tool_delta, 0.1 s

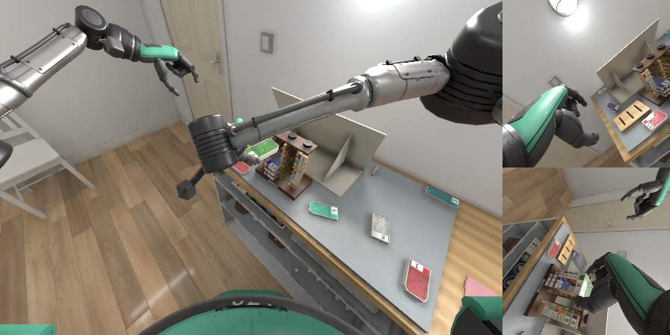R -3 301 328, 57 74 35, -52 0 85, 27, tips 14 17 124, 14 74 125, 6 45 63, -10 43 56, -22 42 51. L -206 213 550, 28 94 19, -78 34 -53, 38, tips 15 -10 124, 15 -83 125, 6 -44 74, -10 -40 66, -22 -39 59. Base. Head 0 45. Camera 547, 0 73 68, 100 0 0

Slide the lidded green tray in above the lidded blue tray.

R525518542493499493485t502521496i503480496r500500500l501499501 L500499500500500500499t500500500i500500500m500500500r500500500l500500500 B500500500
